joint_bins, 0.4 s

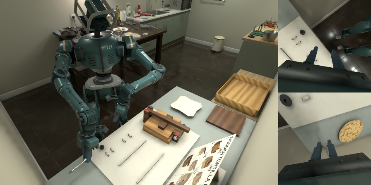R joints 91 5 -116 35 91 -67 95, 695 -167 121, 31 -21 -93, 85 50 17, 21. L joints 76 22 -77 82 -86 82 -54, 485 13 144, -14 -35 -92, -93 36 0, 45. Torso joints 467. Base. Camera 1183 -68 824, -77 25 -59, 30 95 1

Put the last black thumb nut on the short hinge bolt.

128 128 128 128 128 128 128 38 115 122 129 131 111 92 184 98 128 128 128 128
